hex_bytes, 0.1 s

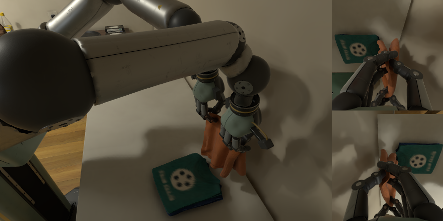R 196 411 348, 18 98 11, -91 21 -35, 3, tips 0 -12 143, 23 -13 140, 0 9 148, -23 -2 144. L 144 414 473, 21 98 3, 92 -20 34, 2, tips 0 11 143, 23 13 140, 0 -9 148, -23 2 145. Base. Camera 666, -1 64 77, 100 1 0

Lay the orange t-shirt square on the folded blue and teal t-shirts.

8047FE8158108087FEFFF800800800800800800800800800800800800801806814800800800FFF800800800800800800800800800800800800800800800
